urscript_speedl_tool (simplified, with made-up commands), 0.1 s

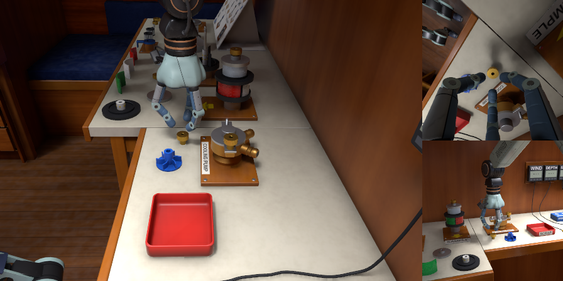R -53 348 584, 0 100 0, 98 0 20, 31, tips 0 -23 146, 20 12 147, -21 12 146. Camera 410, 1 56 83, 100 -2 0

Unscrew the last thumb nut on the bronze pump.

speedl(in_tool([-0.036, 0.033, -0.094, 0.00, 0.01, 1.87]), a=5)
rq_move(197)
set_thumb([0.000, 0.000, 0.000])
set_index([0.000, 0.000, 0.000])
set_middle([0.000, 0.000, 0.000])
